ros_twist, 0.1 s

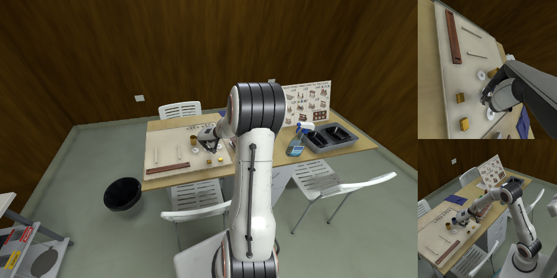R 638 -151 70, 13 -22 -97, 84 55 -1, 0, tips 20 51 176, 24 74 177, 9 62 98, -14 57 87, -30 57 78. Base. Head -24 43. Camera 17 123 794, 66 -29 -69, -40 -91 0

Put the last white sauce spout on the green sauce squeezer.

twist: {linear: {x: 0.079, y: -0.180, z: 0.100}, angular: {x: -0.10, y: 0.16, z: 0.03}}
gripper: {position: 0.000}
thumb: {thumb_x: 0.005, thumb_y: 0.027, thumb_z: -0.010}
index: {index_x: 0.005, index_y: -0.025, index_z: -0.015}
middle: {middle_x: 0.000, middle_y: 0.001, middle_z: -0.014}
ring: {ring_x: 0.001, ring_y: 0.001, ring_z: -0.013}
little: {little_x: -0.005, little_y: 0.003, little_z: -0.010}
cmd_vel: {linear: {x: 0.000, y: 0.000}, angular: {z: 0.00}}
head: {pan: 0.00, tilt: 0.00}
